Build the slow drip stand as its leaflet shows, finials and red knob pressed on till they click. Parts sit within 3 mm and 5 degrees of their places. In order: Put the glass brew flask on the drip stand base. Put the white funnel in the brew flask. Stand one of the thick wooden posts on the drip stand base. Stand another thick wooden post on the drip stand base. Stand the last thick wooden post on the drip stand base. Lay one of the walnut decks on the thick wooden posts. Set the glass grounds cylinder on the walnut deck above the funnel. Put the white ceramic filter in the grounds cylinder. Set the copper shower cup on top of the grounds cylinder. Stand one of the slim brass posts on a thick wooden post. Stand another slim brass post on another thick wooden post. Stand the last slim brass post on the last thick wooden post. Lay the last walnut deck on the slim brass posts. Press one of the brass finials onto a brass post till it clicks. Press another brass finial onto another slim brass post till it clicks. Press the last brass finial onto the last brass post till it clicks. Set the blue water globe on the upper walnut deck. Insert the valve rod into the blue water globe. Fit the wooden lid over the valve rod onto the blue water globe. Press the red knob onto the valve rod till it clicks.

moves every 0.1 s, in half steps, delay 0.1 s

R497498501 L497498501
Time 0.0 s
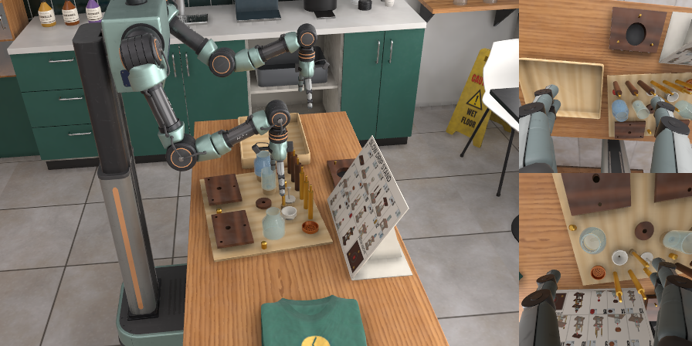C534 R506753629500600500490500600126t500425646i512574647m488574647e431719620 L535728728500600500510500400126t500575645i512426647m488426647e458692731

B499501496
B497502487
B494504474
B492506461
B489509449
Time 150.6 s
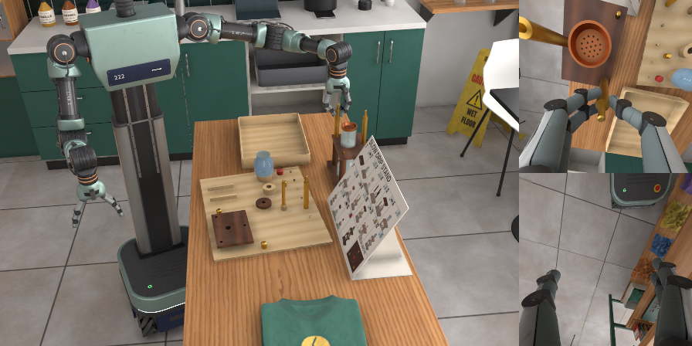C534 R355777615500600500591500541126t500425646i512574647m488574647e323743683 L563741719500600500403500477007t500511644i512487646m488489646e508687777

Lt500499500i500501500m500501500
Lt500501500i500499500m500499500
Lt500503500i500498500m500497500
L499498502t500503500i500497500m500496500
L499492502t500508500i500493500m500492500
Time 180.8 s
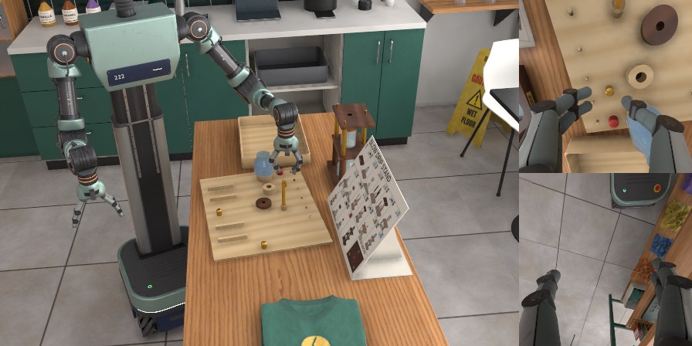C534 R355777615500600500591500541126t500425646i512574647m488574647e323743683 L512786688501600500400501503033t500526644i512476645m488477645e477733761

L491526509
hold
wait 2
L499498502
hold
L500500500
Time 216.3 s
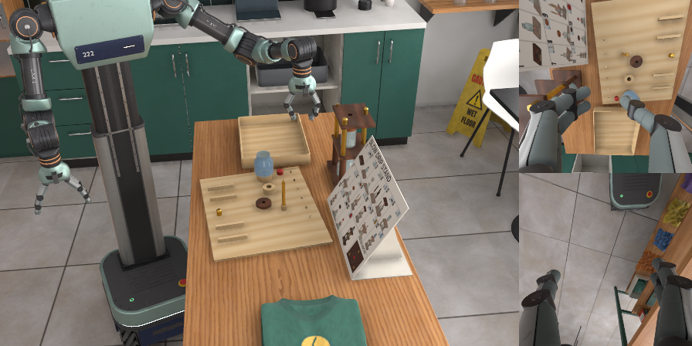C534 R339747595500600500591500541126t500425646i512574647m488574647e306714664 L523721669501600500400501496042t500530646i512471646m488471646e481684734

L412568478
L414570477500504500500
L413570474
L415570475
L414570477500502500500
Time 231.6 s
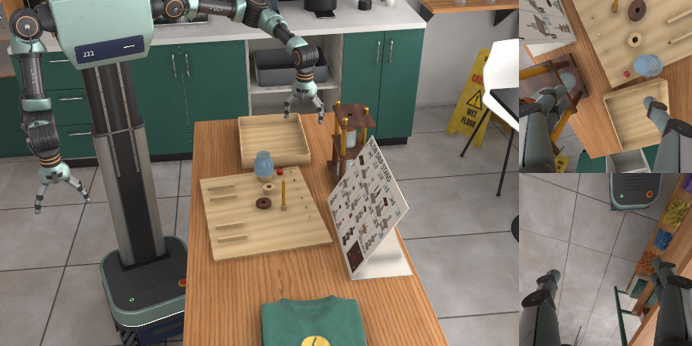C534 R339747595500600500591500541126t500425646i512574647m488574647e306714664 L528737701499600501405498530110t500564645i512437647m488437647e488657765

L401564504498512499500
L407564510498510499500
L409568515498508499500
L417568518498506499500
L427568516498506499500
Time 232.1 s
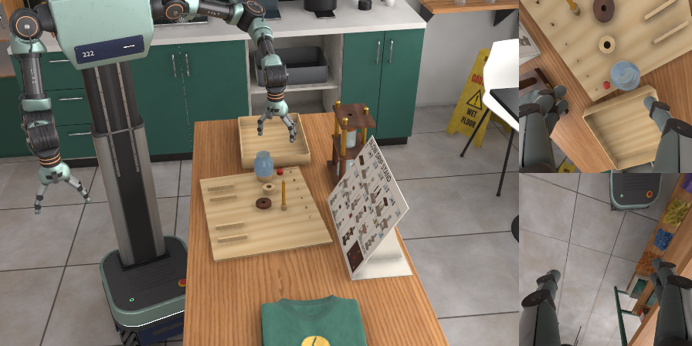C534 R339747595500600500591500541126t500425646i512574647m488574647e306714664 L503755702500600500408500539111t500565646i512437646m488437647e483665772

L448562512
L469548506500502500500
L487526502
hold
L499500502
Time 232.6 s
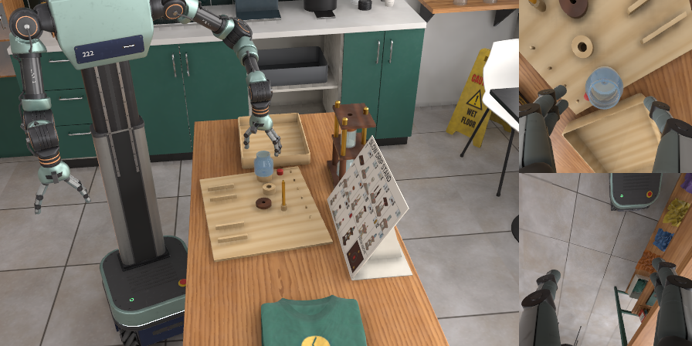C534 R339747595500600500591500541126t500425646i512574647m488574647e306713664 L492770704500600500409500542111t500565646i512437646m488437647e470682775

hold
L498502503t500495500i500505500m500502499
L501522503t500487500i500513500m500510499
L501548503m500511500
L499558502t500491500i500513500m500512500
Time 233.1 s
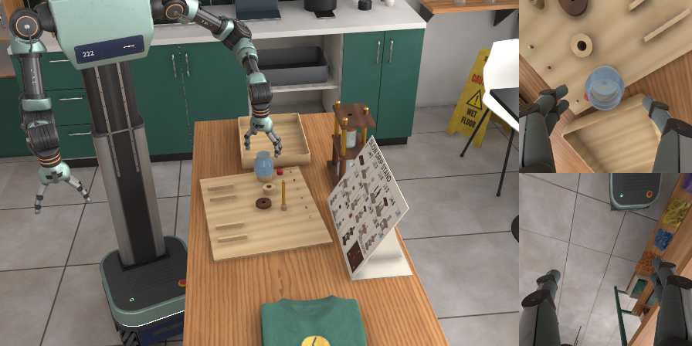C534 R339747595500600500591500541126t500425646i512574647m488574647e306714664 L492773704500600499409500542097t500557646i512445646m488443647e466688774

L499552502t500495500i500513500m500512500
L497540501t500496500i500513500m500512500
L497526501t500495500i500505500m500512500
Lt500493500i500500501m500505500
L497502501t500491500i500498500m500505500
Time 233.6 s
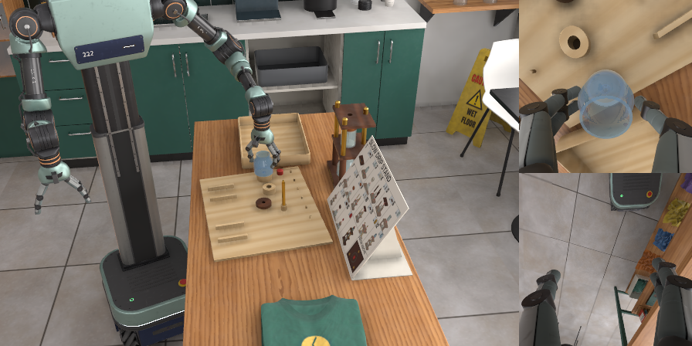C534 R339747595500600500591500541126t500425646i512574647m488574647e306713664 L492784704500600500409500542074t500550646i512459646m488458647e460695770

L497498501t500496500m500500499
Lt500496499i500507499m500507499
Lt500488499i500514499m500514499
Lt500480497i500519497m500520497
Li500517498
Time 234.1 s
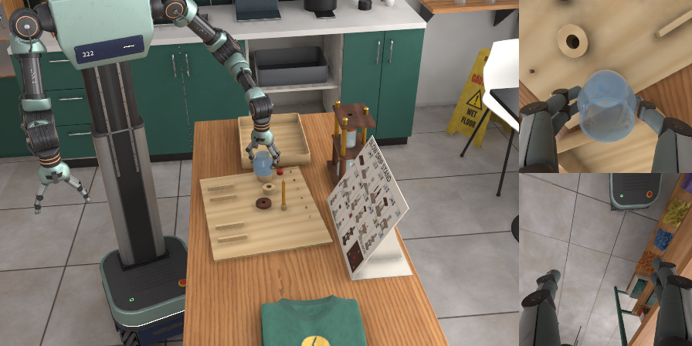C534 R339747595500600500591500541126t500425646i512574647m488574647e306714664 L492785704500600500409500542068t500546645i512460646m488461646e459695770

Lt500476496i500518497m500520496
hold
Li500518497
Lm500520497
L499498502
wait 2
L499484502
L499468502
L499448502
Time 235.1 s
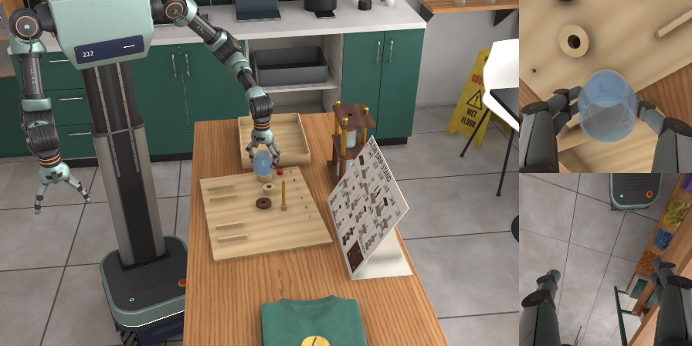C534 R339747595500600500591500541126t500425646i512574647m488574647e306714664 L493782704500600499409501542067t500545645i512461646m488462646e461693772

L498436499502500501500
L502430485503500504500
L507436472503500506500
L519448453504500509500
L529464445506500510500
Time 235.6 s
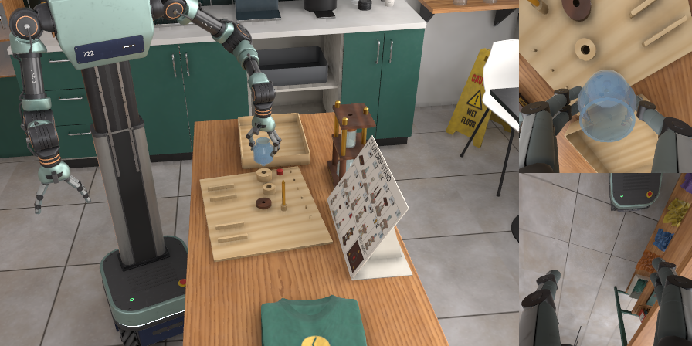C534 R339747596500600500591500541126t500425646i512574647m488574647e306714664 L494767700497600502409497542067t500545645i512461646m488462646e469685772

L530482462504500509500
L530492492
L518492526499500497500
L501488547495502493500
L479492550494502490500
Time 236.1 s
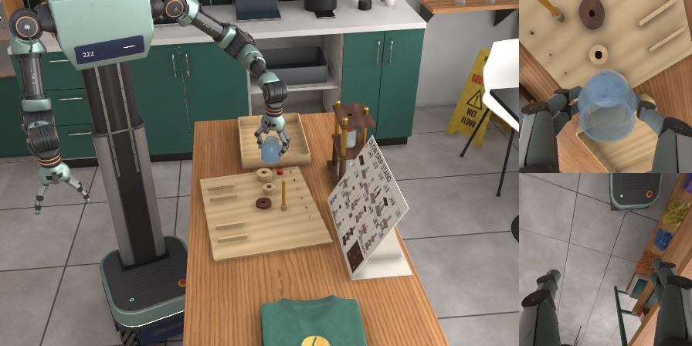C534 R339747595500600500591500541126t500425646i512574647m488574647e306714664 L501764698494600503409494542067t500545645i512461646m488462646e473684767

L461498540494502490500
L456510526
L463518513497500496500
L478514506499500497500
hold
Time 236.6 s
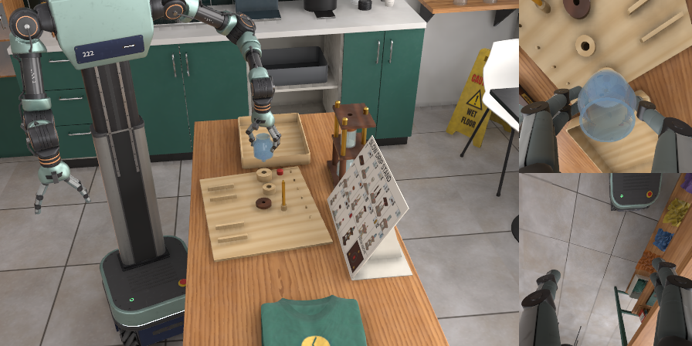C534 R339747595500600500591500541126t500425646i512574647m488574647e306714664 L493766704500600500410500543067t500545645i512461646m488462646e474677775

hold
hold
L497496501
hold
B509501500
